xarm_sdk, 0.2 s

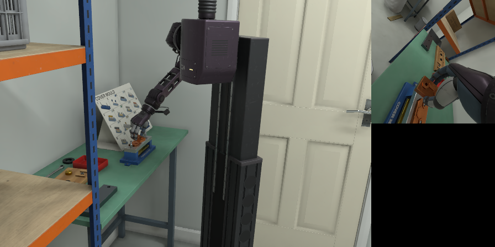R 191 -312 128, 14 -18 -97, 85 52 3, 33, tips 12 17 104, 20 62 105, 5 62 106, -8 36 47, -18 35 43. Base. Camera 741 1111 663, -47 -83 -30, -88 48 4
arm.set_servo_cartesian([190.8, -311.7, 127.7, 178.3, 13.3, 121.1])
arm.set_gripper_position(347)
arm.move_thumb(11.9, 16.9, 104.1)
arm.move_index(19.5, 62.4, 105.1)
arm.move_middle(5.1, 62.5, 105.6)
arm.move_ring(-8.2, 35.8, 47.1)
arm.move_little(-18.4, 34.7, 43.3)
base.move(0.0, 0.0, 0.0)

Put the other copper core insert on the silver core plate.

arm.set_servo_cartesian([183.3, -323.4, 127.5, 177.4, 12.5, 112.5])
arm.set_gripper_position(194)
arm.move_thumb(12.7, 34.9, 99.5)
arm.move_index(18.8, 53.1, 103.2)
arm.move_middle(4.5, 53.2, 102.0)
arm.move_ring(-8.2, 35.9, 46.9)
arm.move_little(-18.2, 34.7, 43.2)
base.move(0.1, 0.1, 0.0)
